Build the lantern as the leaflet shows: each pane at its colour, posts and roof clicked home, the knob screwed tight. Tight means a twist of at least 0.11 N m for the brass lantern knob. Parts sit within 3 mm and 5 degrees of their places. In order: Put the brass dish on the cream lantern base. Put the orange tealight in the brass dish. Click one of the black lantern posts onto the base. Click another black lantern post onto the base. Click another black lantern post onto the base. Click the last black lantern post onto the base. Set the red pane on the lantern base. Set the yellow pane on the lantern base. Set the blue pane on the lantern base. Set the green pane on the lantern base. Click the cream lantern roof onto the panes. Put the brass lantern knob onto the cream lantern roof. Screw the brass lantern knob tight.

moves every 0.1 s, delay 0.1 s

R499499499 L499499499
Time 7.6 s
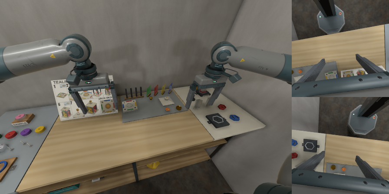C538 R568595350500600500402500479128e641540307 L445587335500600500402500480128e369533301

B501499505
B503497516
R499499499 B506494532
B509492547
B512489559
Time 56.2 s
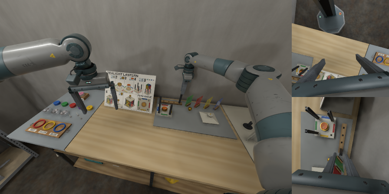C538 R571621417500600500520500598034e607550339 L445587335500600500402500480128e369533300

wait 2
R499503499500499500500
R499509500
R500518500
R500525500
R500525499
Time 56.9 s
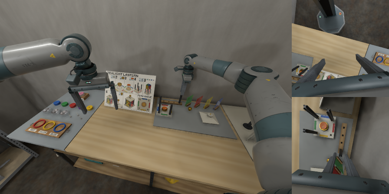C538 R571624418500600500519500598034e606551339 L445587335500600500402500480128e369533300

R499520499
R499512499
hold
hold
R500499498500500500466
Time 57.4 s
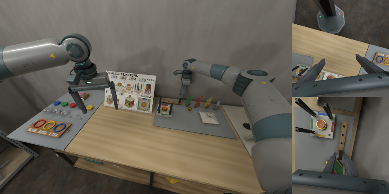C538 R571631418500600500519500598034e606555340 L445587335500600500402500480128e369533300

hold
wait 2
R499498498
R499494498
R499488498
R497477497
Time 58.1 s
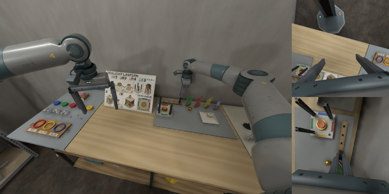C538 R571631418500600500519500598013e606555340 L445587335500600500402500480128e369533300

R492470494
R480470488
R467477480
R455485474
R449493470
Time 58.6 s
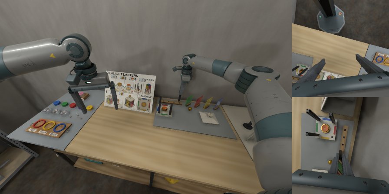C538 R566622415500600500519500598013e606550339 L445587335500600500402500480128e369533300

R452501471
R460508475e489500506
R474512483e491502505
R486513490e493504504
R494509495e495505503
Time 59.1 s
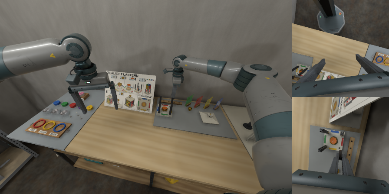C538 R549622405501600500519500598013e604549340 L445587335500600500402500480128e369533300

Re497505502
hold
hold
hold
hold
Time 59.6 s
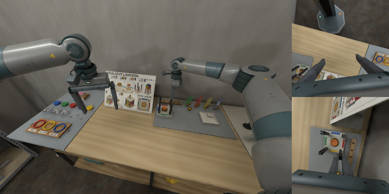C538 R547625404500600500519500598013e604551340 L445587335500600500402500480128e369533300

R500502500
R500505499
R499507499
R499507499
R499509499
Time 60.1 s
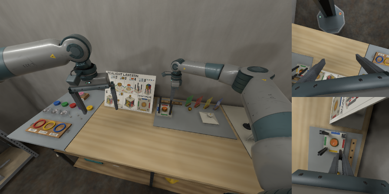C538 R547627404500600500519500598013e604552341 L445587335500600500402500480128e369533300

R500511499
R500513498
R500514498
R499514498
R500516499
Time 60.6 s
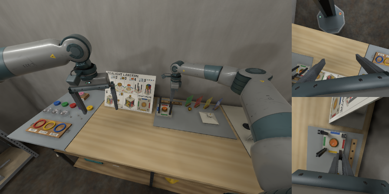C538 R547631405500600500519500598013e604554342 L445587335500600500402500480128e369533301

R500516499
hold
R500511498
R500506498
R500501498
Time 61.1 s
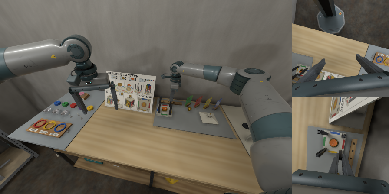C538 R547631406500600500519500598013e603554342 L445587336500600500402500480128e369534302

R500498498
R500497498
hold
hold
hold
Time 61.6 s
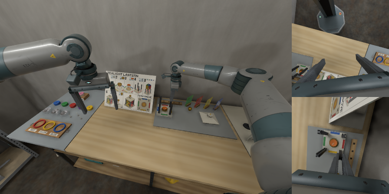C538 R547630404500600500519500598013e604553341 L445587335500600500402500480128e369533300

hold
R499497498500500500515
hold
hold
R500499499
R500497499
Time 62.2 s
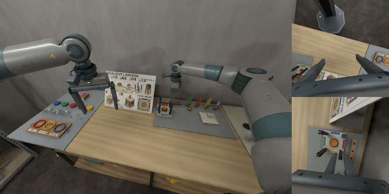C538 R547630404500600500519500598028e604553341 L445587335500600500402500480128e369533300

R500492499
R500482499
R501472499
R505468499500498500500
R510472500500496500500
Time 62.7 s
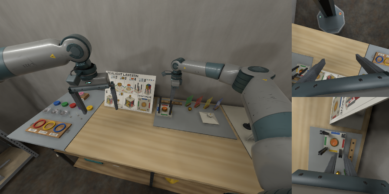C538 R548623404500600500519500598028e605550340 L445587335500600500402500480128e369533300

R520481501500493500500
R531490502500488500500
R544496503499483500500
R555500504499479499500
R563502505499476499500
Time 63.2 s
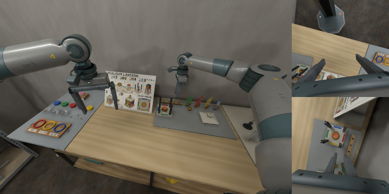C538 R558619405500600499505501600028e609549338 L445587335500600500402500480128e369533300

R567502505499475499500e522501485
R568502505499474500500
R568502505500474500500
R567503505500475500500
R565503505500475499500
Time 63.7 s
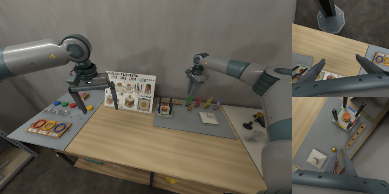C538 R585620408500600498470502595028e619550331 L445587335500600500402500480128e369533300

R558503505499478499500
R547504504499481499500
R533506502500486499500
R519509500
R509508499
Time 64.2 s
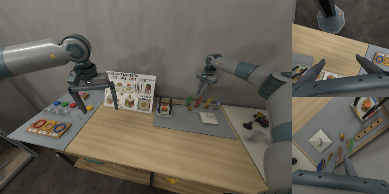C538 R605622410501600498446502584028e623552328 L445587335500600500402500480128e369533300

R504505499
hold
hold
hold
R499503499
R499508500
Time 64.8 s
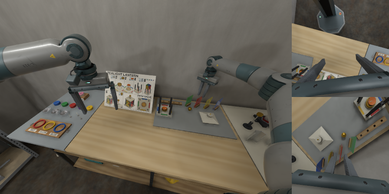C538 R607624410501600498444502583028e624553327 L445587335500600500402500480128e369533300

R499517500
R499523500
R499523499
R499518499
R500510498
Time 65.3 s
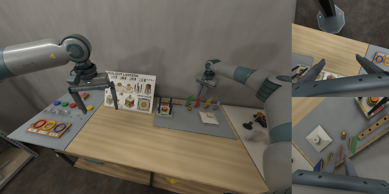C538 R607632411501600498444502583028e623557328 L445587335500600500402500480128e369533300

hold
R499500499
R499499499500500500472
hold
hold
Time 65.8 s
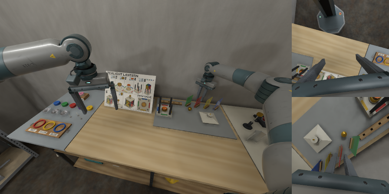C538 R607634411501600498444502583013e623557328 L445587335500600500402500480128e369533300

hold
R499498498
R499494498
R499487498
R498475499
R496465499
R492460498500503500500
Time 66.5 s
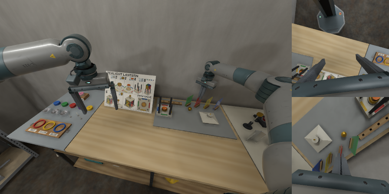C538 R607631411501600498444502583002e623556328 L445587335500600500402500480128e369533300

R486460498500506500500
R476457497500511500500e491479505
R465455496500515500500
R453455495501518500500
R444459494501520500500
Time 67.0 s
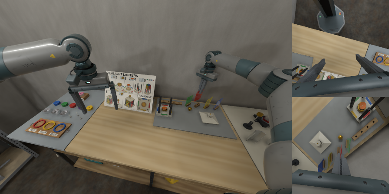C538 R601615411501600498453502588002e622548329 L445587335500600500402500480128e368533300

R436468494501521500500
R431476494500521500500
R429484494500521501500
R428487494500521501500
R427489493501521501500
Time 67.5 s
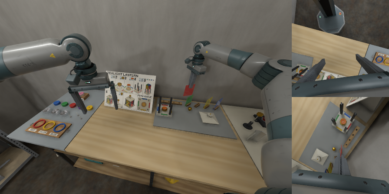C538 R576603409501600499480501598002e614542334 L445587335500600500402500480128e369533300

R427490493501521500500e463490519
R430491493501520500500
R435493494501519500500
R447497495501516501500
R460501496501512501500
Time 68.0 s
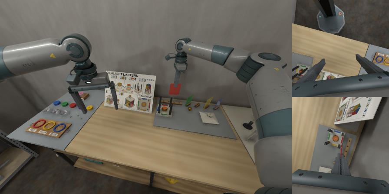C538 R548600407501600500508500600002e601538341 L445587335500600500402500480128e369533300

R475506497500508501500
R486509497
R494508498
hold
hold
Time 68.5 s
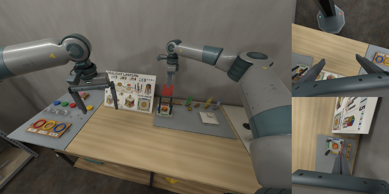C538 R537602406500600500519500598002e595539343 L445587335500600500402500480128e369533300

hold
hold
R499501499
R499504499
R499506499
R500507499
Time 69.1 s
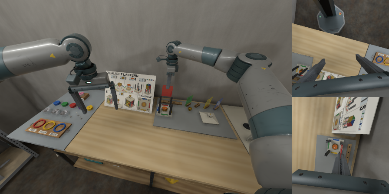C538 R537603406500600500519500598002e595540343 L445587335500600500402500480128e369533300

R500508499
R500508498
R500506498
hold
hold
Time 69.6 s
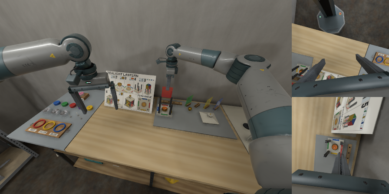C538 R537607406500600500519500598002e595541344 L445587335500600500402500480128e369533300

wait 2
R500503499
R500509499
R500521499
R499530499
R499539498
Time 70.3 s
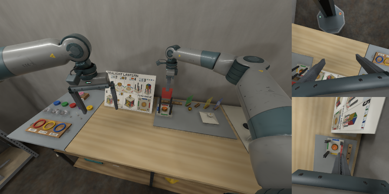C538 R537609406500600500519500598002e596543344 L445587335500600500402500480128e369533300

R500542498
R500539498
R500533499
R499524499
R500517499500500500516
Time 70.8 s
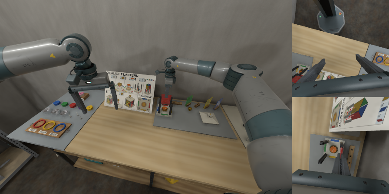C538 R537625406500600500519500598002e596551344 L445587335500600500402500480128e369533300

R499510499
hold
hold
R500498498
R500494498
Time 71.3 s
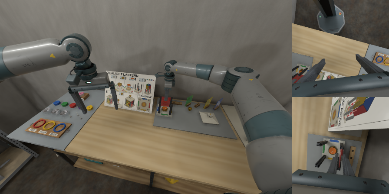C538 R537630406500600500519500598018e596554345 L445587335500600500402500480128e369533300

R500488498
R501478499e499487499
R504470499501499500500
R510470499500497500500
R519476499500495500503
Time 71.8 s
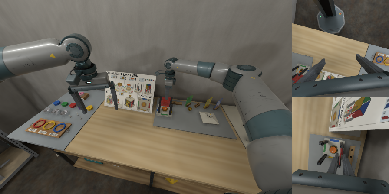C538 R537625406500600500519500598018e596550344 L445587335500600500402500480128e369533300

R532486498499492500500
R545493499500488500500
R557497499500485500500
R565500499500483499500
R570501499499483499500
